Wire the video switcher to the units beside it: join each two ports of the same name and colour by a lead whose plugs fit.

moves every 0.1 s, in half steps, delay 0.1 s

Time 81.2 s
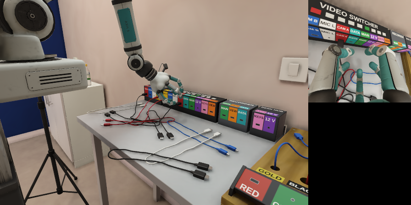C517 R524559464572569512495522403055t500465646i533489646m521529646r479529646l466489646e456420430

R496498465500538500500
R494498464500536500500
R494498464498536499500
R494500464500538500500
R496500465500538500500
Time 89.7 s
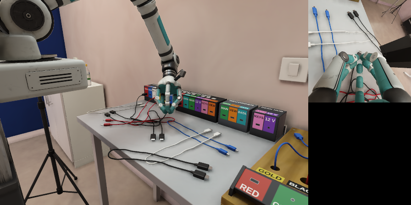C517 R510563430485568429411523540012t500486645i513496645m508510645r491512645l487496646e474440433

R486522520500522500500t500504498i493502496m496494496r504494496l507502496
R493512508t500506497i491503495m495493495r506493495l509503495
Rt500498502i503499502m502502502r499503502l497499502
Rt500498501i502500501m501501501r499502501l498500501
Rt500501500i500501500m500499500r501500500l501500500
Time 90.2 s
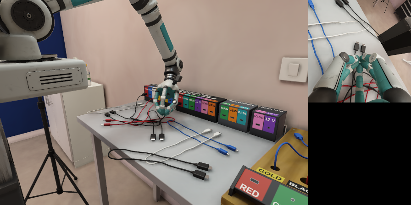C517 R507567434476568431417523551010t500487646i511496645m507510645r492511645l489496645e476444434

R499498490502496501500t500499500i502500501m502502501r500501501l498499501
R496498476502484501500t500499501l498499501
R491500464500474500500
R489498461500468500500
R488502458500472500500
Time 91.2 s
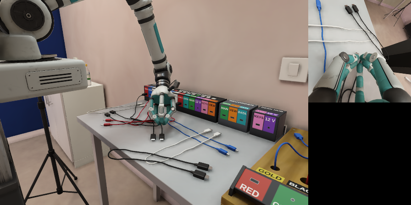C517 R505574420494568427407522529014t500485647i514496646m509512646r492512646l487495646e475442434

R499528495i507497500m504505500r496505500l493498500
R498512492
R500506493
R500506496
R500508496m500501500
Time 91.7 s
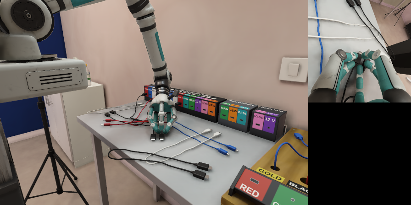C517 R505580419494568427407522529027t500478647i521493646m513517646r488517646l480493646e476445435

R499506497
R498506499t500503500i498501500m498498500r501498500l502501500
R499504502t500507500i494502500m496495500r503495500l506502500
R499504502t500510500i491503500m494492500r505492500l508503500
R500504500t500505500i491503500m497496500r502496500
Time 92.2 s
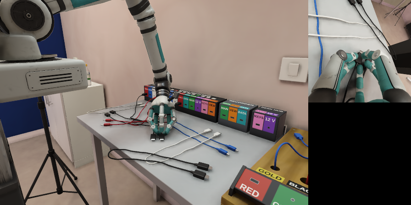C517 R505582420494568427407522529020t500483647i518494647m511515647r489515647l483494646e476447436

R500504500t500505500i495502500m497495500r503496500
R499502502t500501499i499501499m499499499r500498499l501501499
R499502502t500504498i496501497m497495497r502495497l504503497
R500502500t500507496i492503495m494492495r504491495l508504495
R500502500i493502496m495493496r504492496l507504496
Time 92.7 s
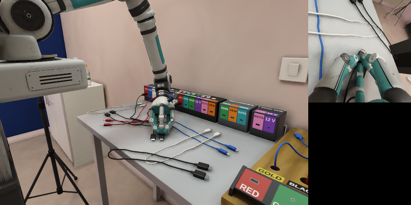C517 R505583420494568427407522529009t500488646i512496646m507510646r493512646l488494646e476448436

hold
hold
R507496500502484501500
R512494503502470501500
R517492503500464500500t500505498
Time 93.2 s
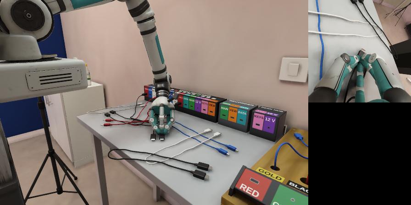C517 R505583421496568427406522525007t500489646i510497645m507509646r494511646l488494646e476447436

R517494503500462500500
R515498502500464500500
R515500502501468498500l506504497
R510500499501480498500t500497499i502499499m500501498r499499498l499502498
R505496496500492500500t500484501i514495501m508512500r491510500l487497500
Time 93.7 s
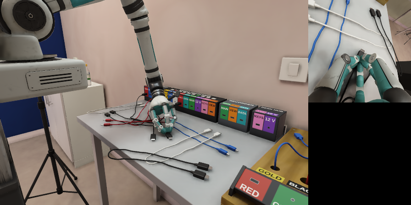C517 R511582422521568430403522492006t500490646i510497645m507509646r494511646l488495646e471444439

R501496494t500474502i522493502m513519501r486517501l479495501
R501496494t500479501i521494502m513518502r486518501l479494502
R500496496l483495502
R500498496i506498500r490511501l484496502
R501500494r491509502l486497502
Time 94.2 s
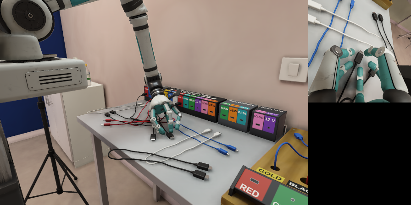C517 R511580422522568431403522491049t500465647i532490647m520527647r484524645l474490645e471443438

R500500493r491509502l486498502
R500498493l487498503
R500494493r492508503l487498503
R501490494
R501486494
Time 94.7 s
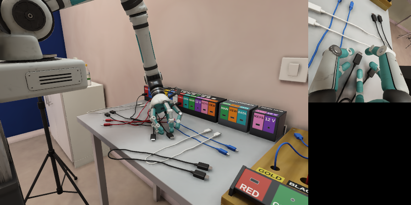C517 R512579421522569431403522491057t500464647i534489646m521529647r477531646l464488646e471441437

R500484493
R500482493r502498500l500500501
R501480494r505495499l507502499
R501482494r505495499l508502499
R500488496l507501499
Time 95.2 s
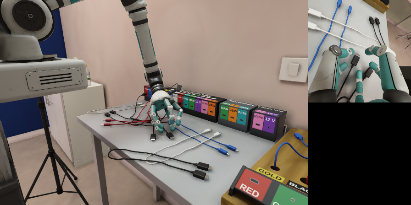C517 R512575420522568430403522491058t500464647i534489646m521529647r477532647l461488648e470437435

hold
Rr501499500
hold
R500500496
R504506486500498500500
R506512478
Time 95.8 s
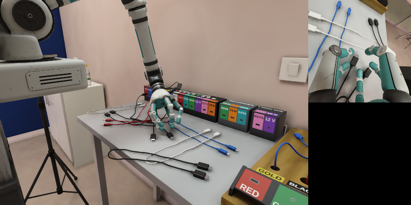C517 R512574419523568430403522490056t500464647i534489646m521529647r479529647l466489647e471437435

R506522483500498500500
R502528492
R499520497
R498508499t500502500i499500500m498498500r501498500l502501500
R497504501t500506500i495501500m496495500r503495500l505502500
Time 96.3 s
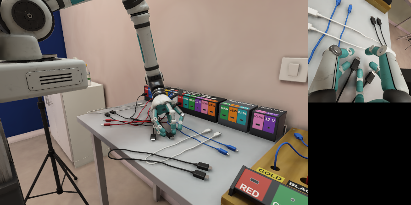C517 R513579417523568431403522489055t500465647i534489646m521529647r480529647l467488647e473441435

R497506501t500509500i492502500m494492500r504493500l508503500
R496506502t500511500i490503500m494491500r506491500l509504500
R498504503t500511500i489504500m493490500r506491500l510504500
R499504502t500509500i489504500r499500500l499501500
R500502500i495502500m496495499
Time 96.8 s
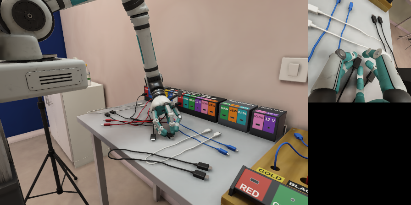C517 R512581418523568431403522489029t500480647i521493647m513517647r487522647l477490647e473442436

Rt500504499i495502499m497496499
R500500500i497501499m497496498r501494499l504504499
Rt500505497i493502496m495494496r504490497l509506497
Rt500506496i491503494m494492494r506487495l512507495
Rt500505497i493502496m496494496
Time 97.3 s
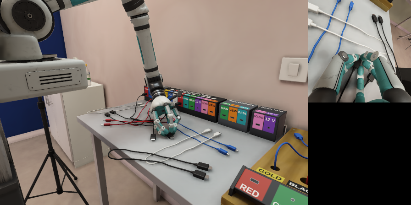C517 R512581418523568431403522489016t500486644i513496643m507510643r490520646l481489646e473443437

hold
hold
Rt500497502i504499502m503503502r497496500l499506500
hold
hold
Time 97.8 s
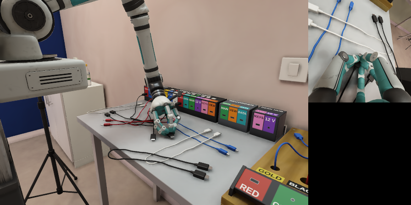C517 R512581418523568431403522489016t500486645i513495644m507510643r492520646l481489646e473443437

Rt500502499i497501499m499497499r500491497l506507497
Rt500504498i495502497m497495497r502489495l508507495
Ri495502497
hold
Rt500501499m499498499l505508497
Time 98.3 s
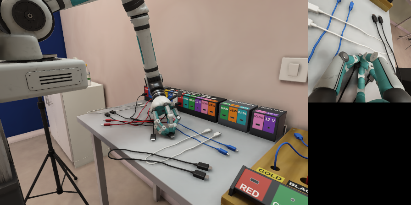C517 R512581418523568431403522489012t500488644i511496643m505508642r493519645l483488644e473443437

Rt500496502i504499502m503503502r496496500l499506500
hold
Rt500498501i502500501r497495499l500506499
Rt500503498i496502498m498497498r501490496l506507496
R499494497i494502497m497496497r502489495l508507495
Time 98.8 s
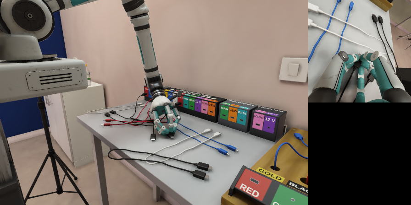C517 R512581418523568431403522489017t500486645i513496644m507510644r491520646l481489645e473443437

R499480497t500503498l507507496
R499462497501496498500l506508497
R498452496500488500500i499501499m500498500r500492497l504508498
R498450496502480501500t500497502i504499502m503503503r496496500l499506500
R498454499500472500500
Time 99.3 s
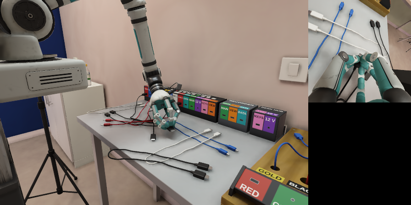C517 R512573418527568432404522484013t500488643i511496643m505509642r493519645l483488645e470437435

R501458503500466500500m502502501r497495499l500506499
R501464510500464500500t500502499i497501498m498497498r501491496l506507497
R504470516500464500500t500504498i495502497m497495497r503489496l508508496
R507480523500464500500r502490496
R510486530500462500500
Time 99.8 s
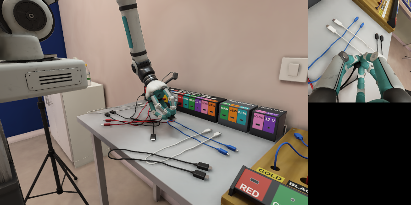C517 R514564422547568444414522455013t500488644i512496643m506508643r493520645l483489645e462425431

R510492530500462500500
R509496531501464498500t500500499i498501499m500499499l504507497
R509500531501464498500t500496502i503499502m503503502r496495500l499505500
R511500532502462501500
R512498531502462501500t500499500i501500500m501500500r498493498l502507498
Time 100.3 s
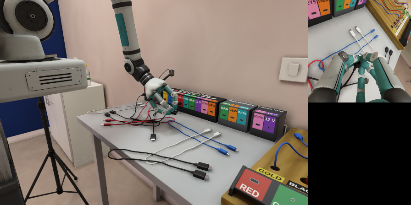C517 R517563432564569465437522426016t500486645i513496644m507510644r491520646l481489646e458422431

R512498531500464500500t500504498i495502497m497496497r502490495l507508495
R509498531500464500500t500504498m497496497
R511498532500462500500i496501498r501490496l507508496
R512498531503462499500t500501500i499501499m500499499r499491497l505507497
R512500531503462499500t500496502i504499502m503503502r496496500l499506500
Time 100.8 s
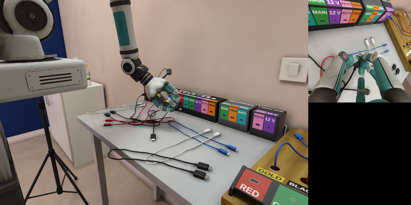C517 R520563442572569489465522409012t500488643i511496642m505508642r493519645l483489644e459421429

R512498531502464501500
R512498531500464500500t500499500i500500501m501500500r498493498l502507498
R512498531500462500500t500504498i495502498m497496498r502489496l508507496
R513500529502462501500t500504498i495502497l508507496
R515502530503462499500
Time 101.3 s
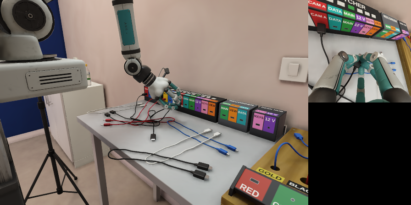C517 R523563451572569511494522403014t500487644i512496643m506509643r492520645l482489645e461421427

R517506529501462498500
R519508526500462500500t500497502i503499502m503502502r496495499l500506500
R522510525502462501500t500496502i504499502m503503502r496496499l499506500
R524512522502464501500t500497501i503499501l500506499
R525516520502464501500t500502498i497501498m499497498r500491496l506507496
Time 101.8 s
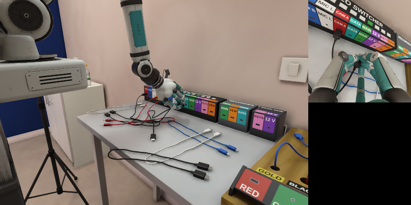C517 R529566460563569537530523407018t500485645i514495644m507511644r491521646l481489646e470424421

R529520522500470500500t500504498i495502497m497496497r502489496l508507495
R530524523500478500500
R528520524
R522516518503496499500m499498499l505508497
R511508509m500499500r500491497
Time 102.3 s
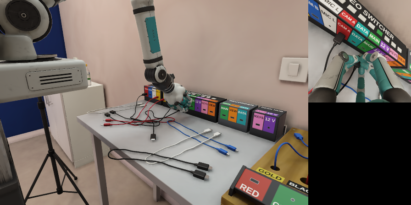C517 R536571466556569547545523413012t500488643i511496643m505508642r493519645l483488645e476430420

R503500502500500500500t500496502i504499502m503503503r496496500l499506500
Rm503503502
Rt500499500i501500500m501500500r498493498l502507498
Rt500504498i495502497m497496497r502490495l507508496
R499498497t500504498
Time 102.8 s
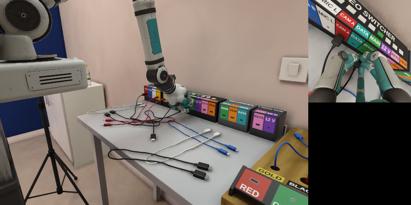C517 R537572467556569547545523414015t500486644i513496643m507509643r492520646l481489645e477431421

R501498498i496501498m498497498
R507496504503504502500r500490497
R513494510504506505500t500498501i502499501m502502501r497494499l501506499
R513494510502504504500t500496502i504499502m503503502r496495500l500505500
R509496505
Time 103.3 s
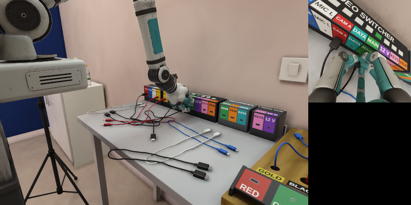C517 R539571469555569547542525413015t500486644i513496643m506510643r492520645l482489645e477431421

R505496503t500501499i498501499m499498499r500491497l505507497
R503498502t500504498i495502498m497496498r502490496l507508496
R505498503
R505500503r501490496
hold
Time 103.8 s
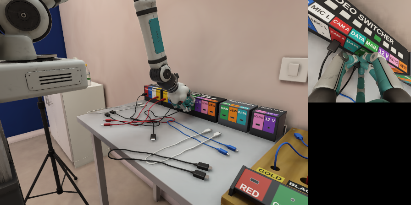C517 R540571470555569547542525413013t500488643i511496643m505508642r492520645l482489645e477432421

Rt500498501i502499501m503502501r498494498l502506498
Rt500497502i504499502m504503502r497495499l500505499
Rr497495499
Rt500501499i498501499m499498499r501491497l506507497
Rt500503498i495502497m497495498r503490496l509508496
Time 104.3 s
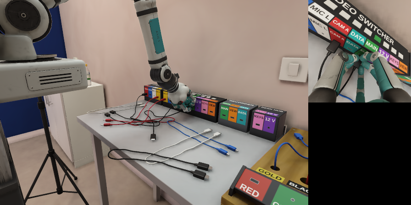C517 R540571470555569547542525413017t500486645i514496644m508511644r490520646l480489646e477432421

Rt500503498
Rt500504498i494502496m496495496r504487494l511508494
Rt500509495i487505491m492489491r508480489l518511489
R504498500t500509494i487505491r508480488l518511488
Rt500502499i496502498m498497498r502488495l508509495
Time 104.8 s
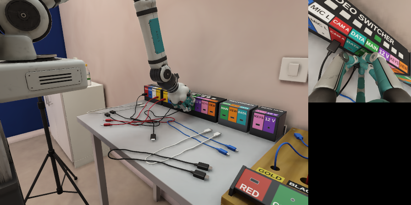C517 R540571470555569547542525413008t500490642i509497642m504506641r494518644l485488644e477432421

hold
Rt500508495i488504491m494490492r506481488l515513489
Rt500510493i484506488m492488490r509478486l518514487
Ri485505489r508479486
R506500501m494490493
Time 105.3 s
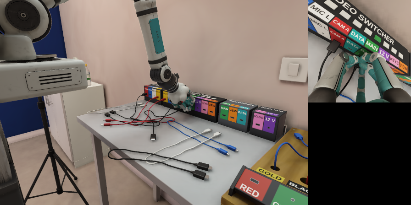C517 R540571470555569547542525413006t500490642i509497641m501503638r495518644l486489643e477432421

R509500505i484505489m496493495r507478486l518514487
R512498507t500510494r507477486l519514486
R517498510t500511493i483506488l520514485
R519500511r507476485
R521500512m497494497
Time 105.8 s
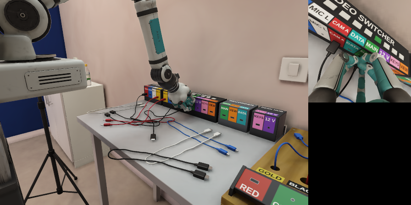C517 R541572470555570546542525413005t500490642i509497641m500503637r495518643l485489644e477433422

R522500513m496491494r508478486l519514486
Ri484505488
Rt500510493
hold
Rm496492494
R519498511
R522498513
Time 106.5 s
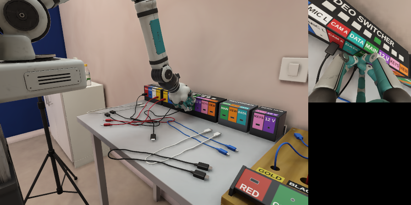C517 R541572471555569547542525413005t500491642i508497641m500503637r496518643l485489644e478433422

R523500516t500507496i489503492m497494496r507485491l514509491
R516498512t500502499i497501498m499498499r502495498l504503498
R509498505t500499500i501500500m501500500r499500500l500499500
R503496499t500499500m501500500r499500500
R498490496t500499500i502499500m502501501r499500500l499500500
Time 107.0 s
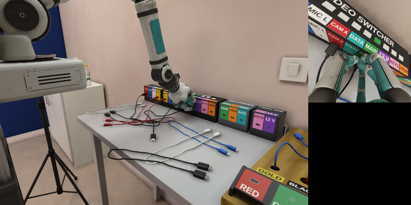C517 R541572471555569547542525413008t500489642i509497642m499503637r495520644l484488644e477433422

R496482495t500499500i502499500m502501501
R495472492i502499500
R492460486t500495500i506498500m505504501r496502499l496500499
R491452476t500488502i512496502m511513506r491506501l490500501
R496458449500504500500t500483503i516494504m515518508r487509502l485500502
